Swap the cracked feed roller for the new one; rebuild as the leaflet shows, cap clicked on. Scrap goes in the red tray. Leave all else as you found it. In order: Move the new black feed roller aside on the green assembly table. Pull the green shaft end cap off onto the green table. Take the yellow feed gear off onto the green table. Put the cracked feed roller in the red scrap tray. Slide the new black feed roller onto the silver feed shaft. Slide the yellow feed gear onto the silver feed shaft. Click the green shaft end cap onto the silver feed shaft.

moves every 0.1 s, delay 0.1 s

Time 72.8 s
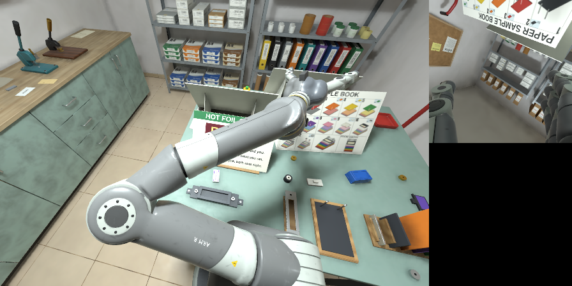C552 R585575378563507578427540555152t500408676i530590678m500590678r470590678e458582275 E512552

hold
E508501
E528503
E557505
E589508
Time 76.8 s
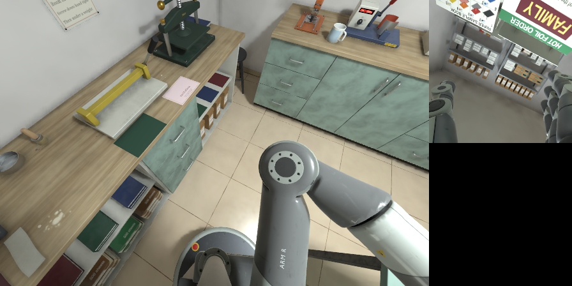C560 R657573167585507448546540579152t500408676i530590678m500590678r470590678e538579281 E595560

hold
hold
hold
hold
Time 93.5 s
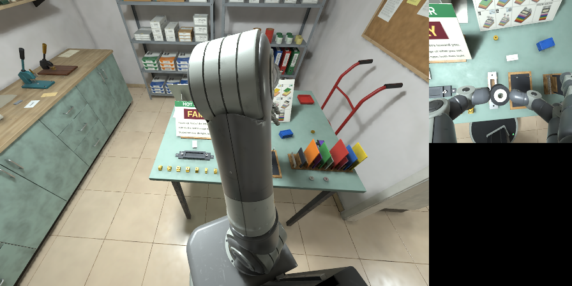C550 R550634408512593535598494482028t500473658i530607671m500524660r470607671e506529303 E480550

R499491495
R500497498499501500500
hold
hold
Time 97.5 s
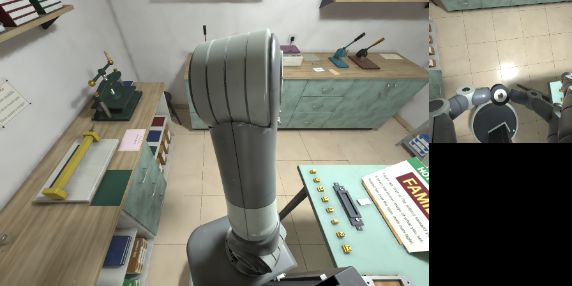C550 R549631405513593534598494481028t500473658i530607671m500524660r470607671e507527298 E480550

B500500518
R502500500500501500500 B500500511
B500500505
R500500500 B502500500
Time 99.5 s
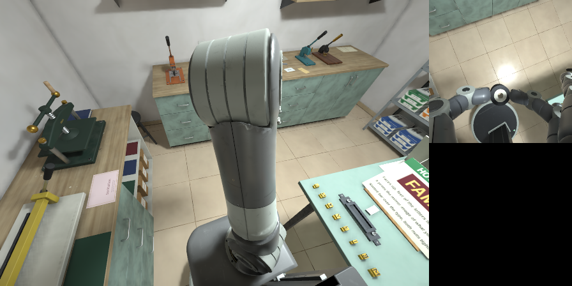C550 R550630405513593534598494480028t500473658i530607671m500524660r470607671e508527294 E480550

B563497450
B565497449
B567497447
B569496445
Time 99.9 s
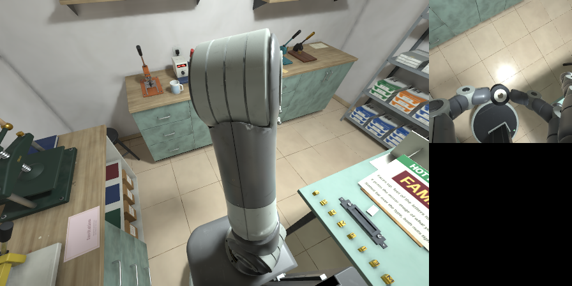C550 R550631405513593534598494480028t500473658i530607671m500524660r470607671e508527294 E480550

B571496443
B572496444
B572496444
R501500499 B574496442
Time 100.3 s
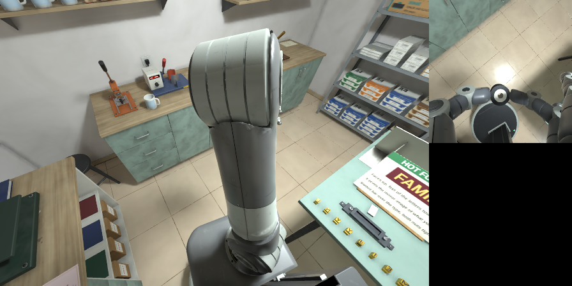C550 R550631405513593534598493480028t500473658i530607671m500524660r470607671e508527293 E480550

B574496442
B574495442
B575495441
B574496443
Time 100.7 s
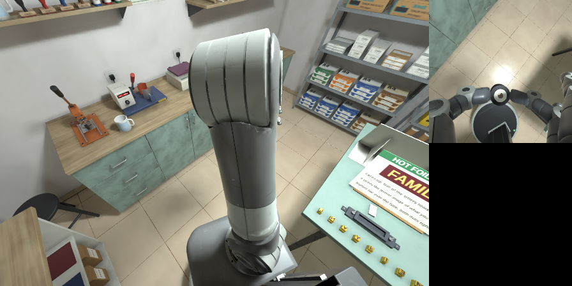C550 R550631405513593534598493480028t500473658i530607671m500524660r470607671e508527293 E480550

B573496444
B573495442
B572495443
B571496446
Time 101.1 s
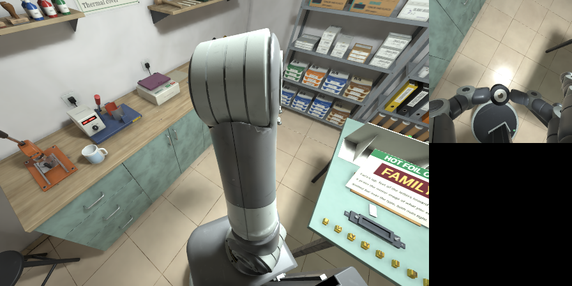C550 R550631405513593534598493480028t500473658i530607671m500524660r470607671e507527297 E480550

B569496448
B567496447
B566496449
B564496451
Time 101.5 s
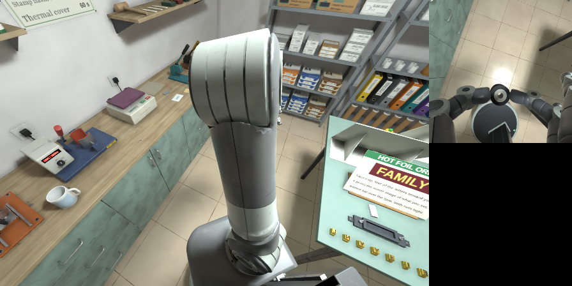C550 R550631405513593534598493480028t500473658i530607671m500524660r470607671e507527298 E480550

B561497453
B558497457
B555497458
B553497460
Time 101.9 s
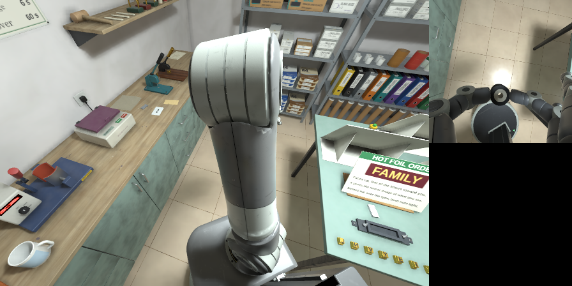C550 R550631405513593534598493480028t500473658i530607671m500524660r470607671e507527297 E480550

R500500500 B550498464
B546498468
B543499470
B539499473
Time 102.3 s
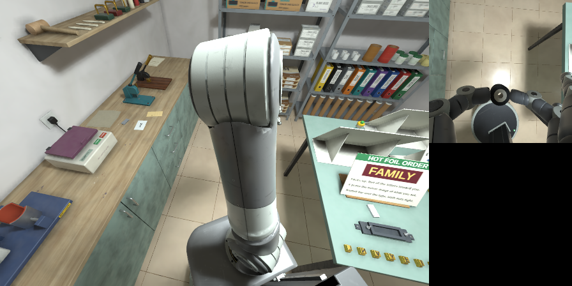C550 R550631405513593534598494480028t500473658i530607671m500524660r470607671e507527297 E480550

B535499474
B532499477
R500499499 B528499481
B524500485
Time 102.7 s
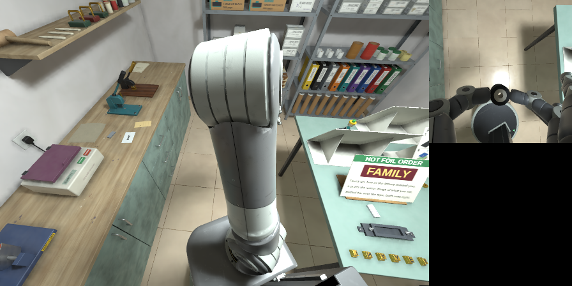C550 R550631405513593534598494480028t500473658i530607671m500524660r470607671e507527297 E480550

R499500500 B519500488
B515500489
B511500491
B507500494
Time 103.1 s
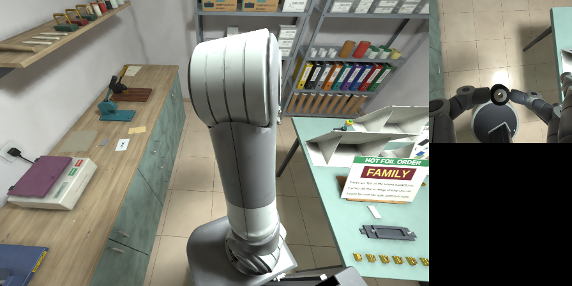C550 R550631405513593534598493480028t500473658i530607671m500524660r470607671e507527297 E480550

hold
B502500497
B504500496
B508500495
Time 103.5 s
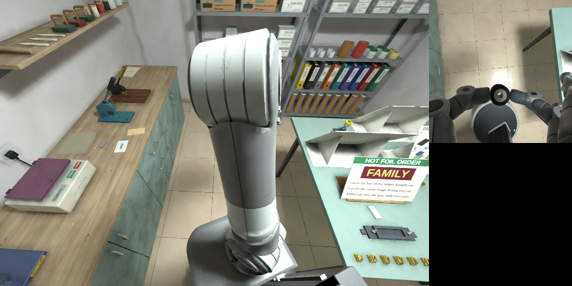C550 R550631405513593534598494480028t500473658i530607671m500524660r470607671e507527298 E480550

B512500494
B516500494
B519500493
B522500492
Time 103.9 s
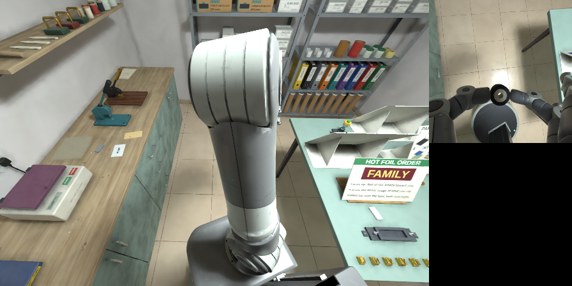C550 R550631405513593534598494480028t500473658i530607671m500524660r470607671e507527298 E480550

B526500491
B529500489
B532500487
B535500486
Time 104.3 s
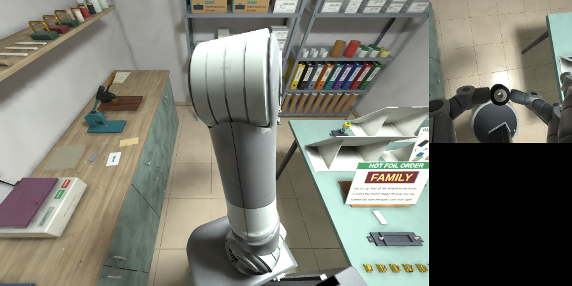C550 R550631405513593534598494480028t500473658i530607671m500524660r470607671e507527296 E480550

B539500484
B542499482
B545499480
R501500500 B547499480
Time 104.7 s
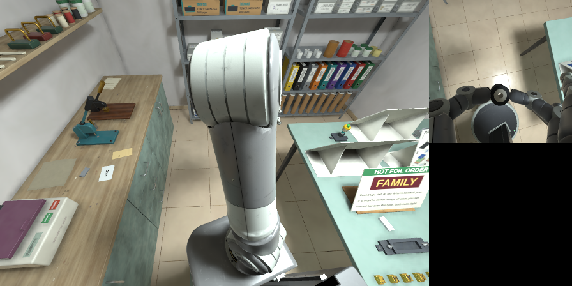C550 R550631405513593534598493480028t500473658i530607671m500524660r470607671e508527295 E480550

B550499479
B552499478
B555499477
B557499475
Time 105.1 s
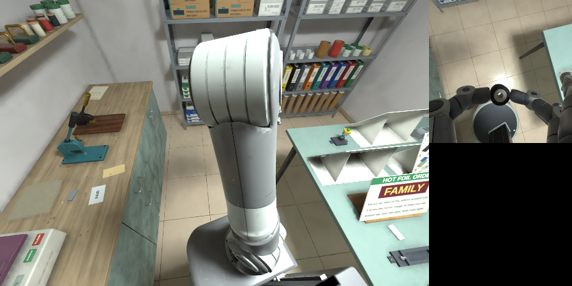C550 R550631405513593534598494480028t500473658i530607671m500524660r470607671e507527298 E480550

B560499474
B562498473
B564498472
B565498473
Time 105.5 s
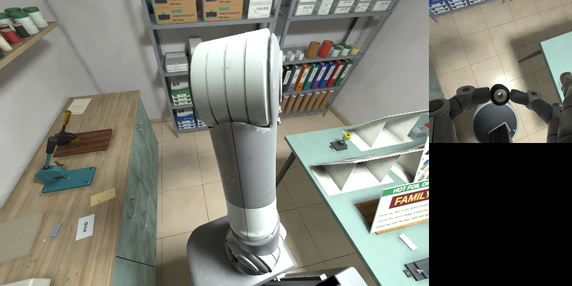C550 R550631405513593534598493480028t500473658i530607671m500524660r470607671e507527297 E480550

B567498472
B568498471
B570498471
B571498470
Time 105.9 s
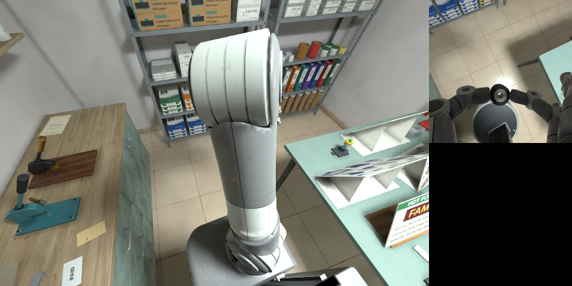C550 R550631405513593534598494480028t500473658i530607671m500524660r470607671e507527297 E480550

B573498469
B573498468
B574498468
B575497468
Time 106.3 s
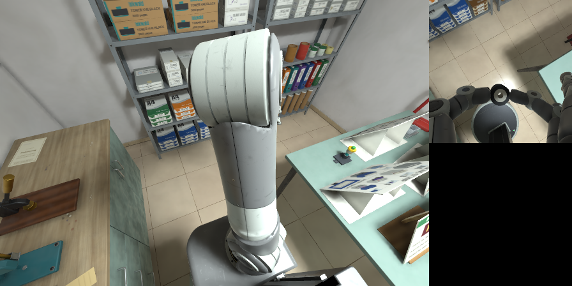C550 R550631405513593534598493480028t500473658i530607671m500524660r470607671e508527293 E480550

B575497468
R501500500 B575498469
B575498470
B575497468
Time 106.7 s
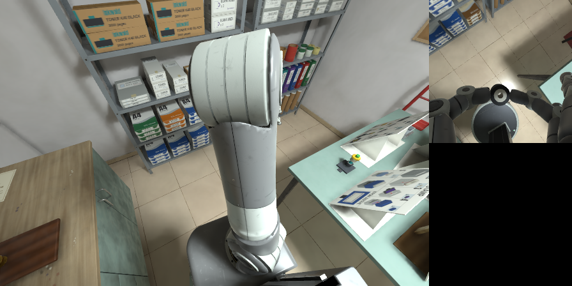C550 R550631405513593534598494480028t500473658i530607671m500524660r470607671e508527293 E480550

B576497467
B574498470
B574498470
B573498469
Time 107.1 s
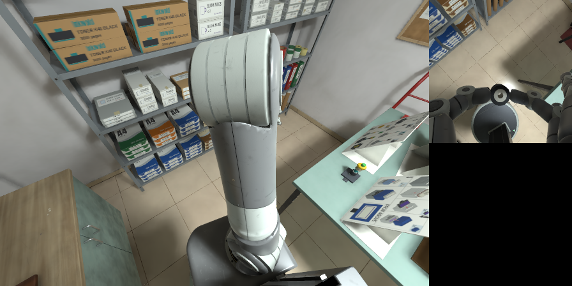C550 R550631405513593534598494480028t500473658i530607671m500524660r470607671e508527293 E480550

B572498469
B571498470
B570498470
B569498471
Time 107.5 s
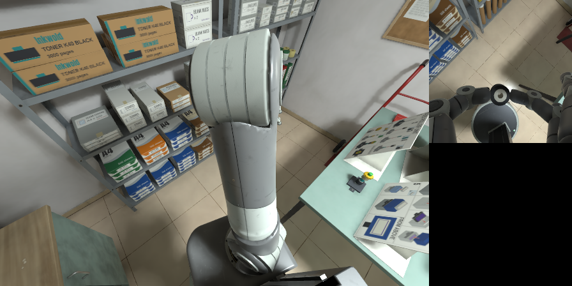C550 R550631405513593534598493480028t500473658i530607671m500524660r470607671e508527293 E480550

B567498472
B566498473
B564498473
B562498474
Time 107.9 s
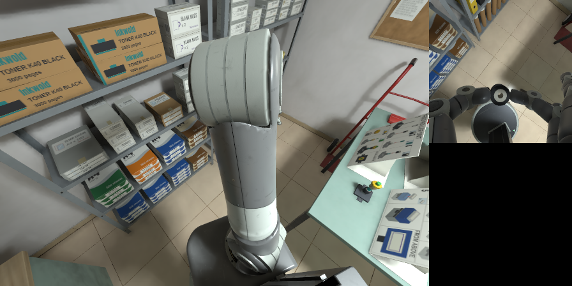C550 R550631405513593534598493480028t500473658i530607671m500524660r470607671e507527297 E480550

B560498476
B557498477
B555499478
B552499480
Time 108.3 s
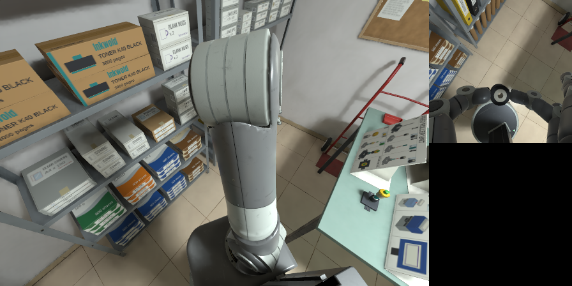C550 R550631405513593534598493480028t500473658i530607671m500524660r470607671e508527294 E480550

B550499480
B547499481
B545499483
R499500500 B542499484
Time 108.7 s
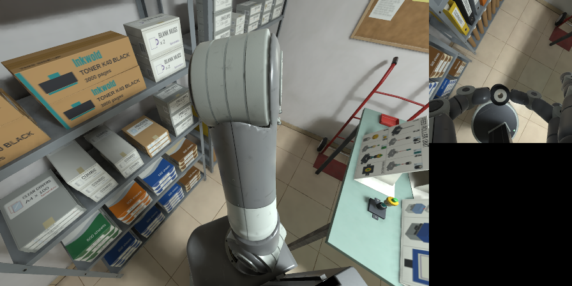C550 R550631405513593534598493480028t500473658i530607671m500524660r470607671e507527297 E480550

B538499485
B535499487
R501499499 B533500489
B530500490
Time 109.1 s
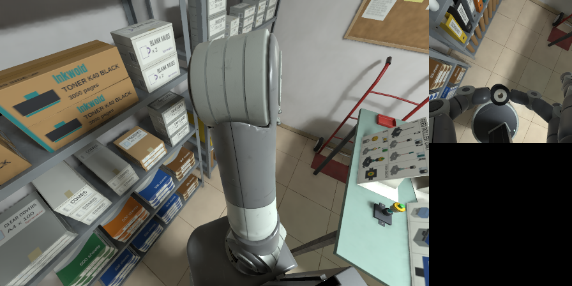C550 R550631405513593534598494480028t500473658i530607671m500524660r470607671e507527297 E480550

B526500489
B522500491
B519500493
B516500493
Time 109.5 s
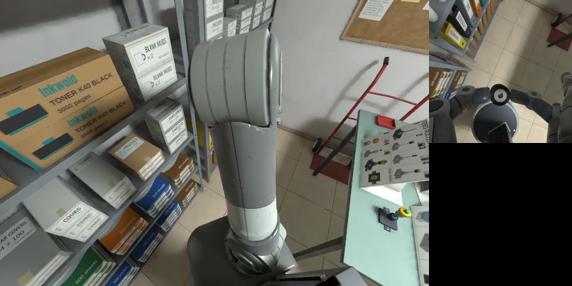C550 R550631405513593534598494480028t500473658i530607671m500524660r470607671e507527296 E480550

B512500494
B508500495
B505500496
hold
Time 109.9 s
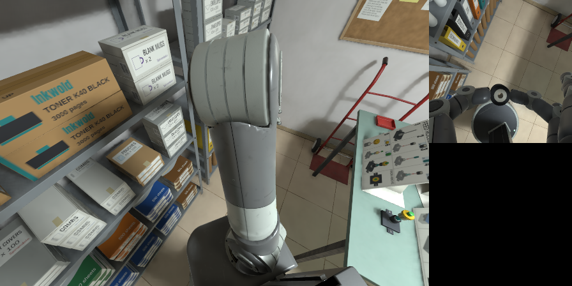C550 R550631405513593534598494480028t500473658i530607671m500524660r470607671e507527297 E480550

hold
hold
B500500500
B503500497
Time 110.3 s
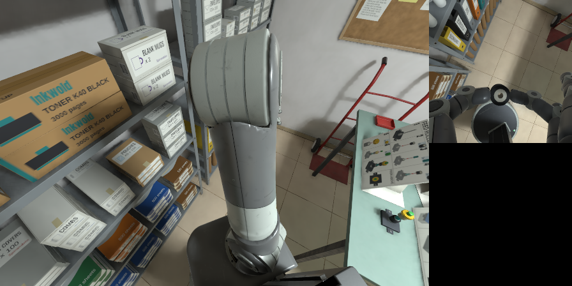C550 R550631405513593534598494480028t500473658i530607671m500524660r470607671e507527297 E480550

B508500492
B514500487
B519500483
B524500478
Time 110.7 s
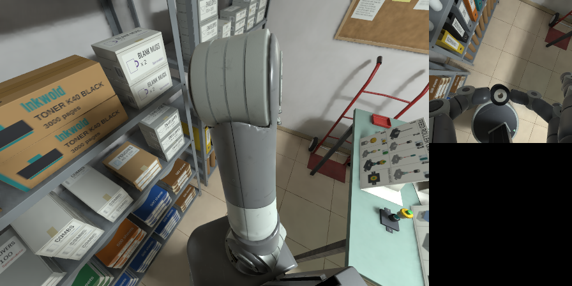C550 R550631405513593534598494480028t500473658i530607671m500524660r470607671e507527297 E480550

B528499473
R501500501 B533499467
B539499464
B543499459
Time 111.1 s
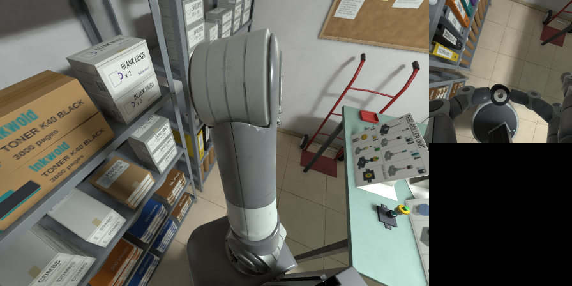C550 R550631405513593534598494480028t500473658i530607671m500524660r470607671e507527298 E480550

B547498453
R501500500 B551498449
B555497446
B558497442
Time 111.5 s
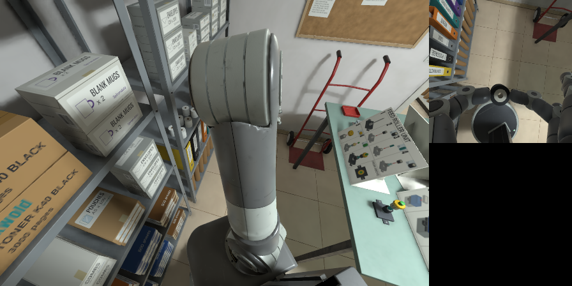C550 R550631405513593534598494480028t500473658i530607671m500524660r470607671e507527294 E480550

B561497440
R501500500 B564496437
B567496433
B569496433
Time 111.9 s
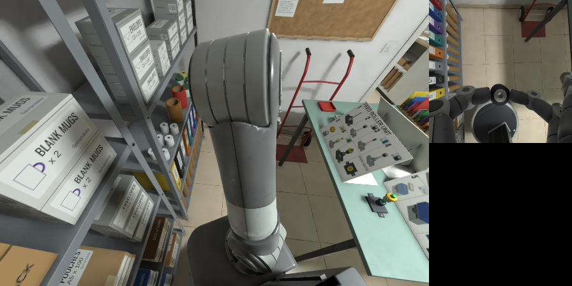C550 R550631405513593534598493480028t500473658i530607671m500524660r470607671e507527298 E480550

B570495431
B571495428
B573495429
B573495429
